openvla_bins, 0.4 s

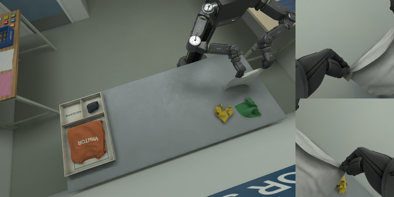R 718 -180 1038, 24 71 66, 31 59 -74, 0, tips 11 39 103, 18 36 103, 2 47 108, -10 39 103, -24 40 92. L 915 -244 1048, 17 73 66, -16 -64 75, 0, tips 12 -33 104, 18 -43 106, 3 -42 105, -11 -38 102, -23 -40 92. Base. Camera 1187, -7 -35 -93

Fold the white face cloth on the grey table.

126 118 101 128 128 128 0 128 128 128 128 128 128 128 128 128 128 128 128 128 128 128 126 118 102 128 128 128 0 128 128 128 128 128 128 128 128 128 128 128 128 128 128 128 128 128 128
